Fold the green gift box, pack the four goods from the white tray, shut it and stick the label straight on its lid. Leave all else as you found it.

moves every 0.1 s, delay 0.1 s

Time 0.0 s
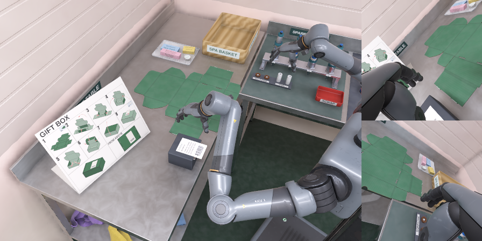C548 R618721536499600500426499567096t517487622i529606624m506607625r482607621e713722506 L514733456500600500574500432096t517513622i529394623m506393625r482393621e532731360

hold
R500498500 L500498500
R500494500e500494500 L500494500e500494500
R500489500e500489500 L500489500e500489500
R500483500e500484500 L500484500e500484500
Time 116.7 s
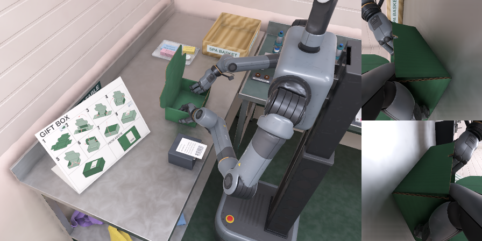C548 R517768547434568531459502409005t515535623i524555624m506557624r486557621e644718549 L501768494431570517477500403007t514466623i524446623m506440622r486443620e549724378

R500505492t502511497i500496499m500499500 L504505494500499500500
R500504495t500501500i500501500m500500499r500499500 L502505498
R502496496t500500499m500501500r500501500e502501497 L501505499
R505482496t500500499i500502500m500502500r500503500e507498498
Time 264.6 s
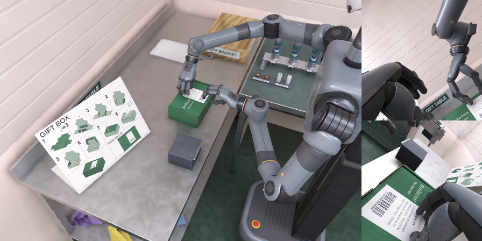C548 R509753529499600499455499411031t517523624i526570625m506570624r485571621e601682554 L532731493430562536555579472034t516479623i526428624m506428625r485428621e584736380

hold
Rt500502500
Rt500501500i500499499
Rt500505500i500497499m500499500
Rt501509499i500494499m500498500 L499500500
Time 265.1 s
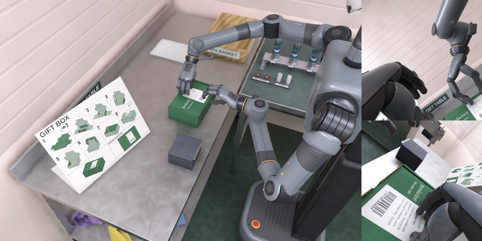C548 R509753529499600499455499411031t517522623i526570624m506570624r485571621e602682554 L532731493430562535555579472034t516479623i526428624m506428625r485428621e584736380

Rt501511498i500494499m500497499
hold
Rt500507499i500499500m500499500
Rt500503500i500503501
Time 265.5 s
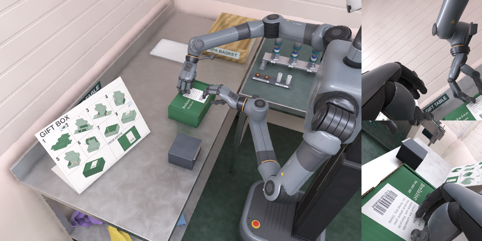C548 R509754530499600499455499411022t517527622i525564623m506568623r485571621e602682554 L532731493430562535555579472034t516479623i526428624m506428625r485428621e584736380

R500505498t500500501i500504501m500501501
R500496498i500504501
R501484500t500500501m500502500
R506472508t500497500i500504500m500503500r500502500
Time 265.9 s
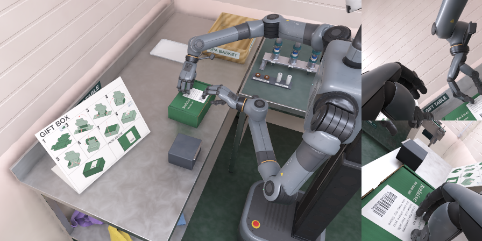C548 R509752529500600499455499411024t517527623i525568624m506568624r485571621e602682555 L531731493430562535555579472034t516479623i526428624m506428625r485428621e584736380

R513467516t500491500i501508500m500508500r499506500
R519467522t500488500i501511500m500510500r499509500e519481518
R521470526499499500500t500489500m500509500e521480517
R519476524e520486514
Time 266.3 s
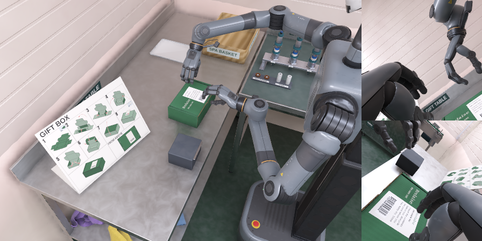C548 R515738537499600499455499411042t517518623i526577625m506577624r485577621e608675561 L532731493430562535555579472034t516479623i526428624m506428625r485428621e584736380

R514480518
R508489509i500501500
R503496503
hold
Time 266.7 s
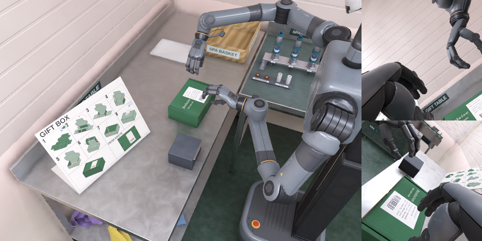C548 R520732543499600498456498410050t517513623i527580625m506580624r484580621e615671566 L532731493430562535555579472034t516479623i526428624m506428625r485428621e584737380

hold
hold
hold
R500500500
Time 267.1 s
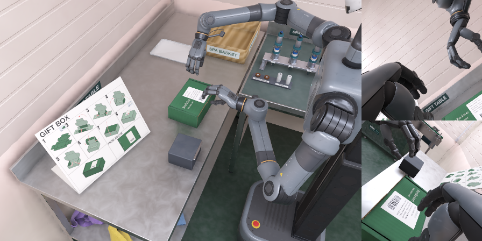C548 R520732543499600498456498410050t517513623i527580625m506580624r484580621e615671566 L532731493430562535555579472034t516479623i526428624m506428625r485428621e584737380

hold
hold
hold
hold
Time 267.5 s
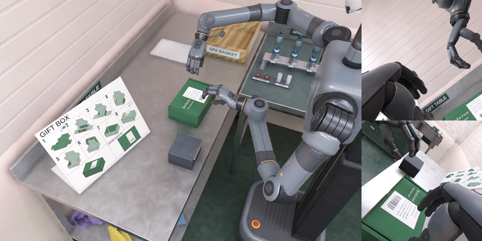C548 R520732543499600498456498410050t517513623i527580625m506580624r484580621e615671566 L532731493430562535555579472034t516479623i526428624m506428625r485428621e584737380

done
